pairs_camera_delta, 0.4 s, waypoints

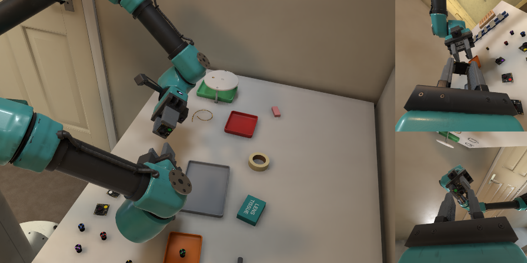R -82 53 820, 9 -53 84, -88 35 31, 28. L -80 -12 874, -11 67 -74, -54 58 60, 31. Camera 765, 3 -74 -67

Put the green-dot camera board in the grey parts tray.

R: position x=-2 y=-41 z=+33 rotation rx=+9.7 ry=+1.3 rz=-0.8 grip=-28 | L: grip=-31
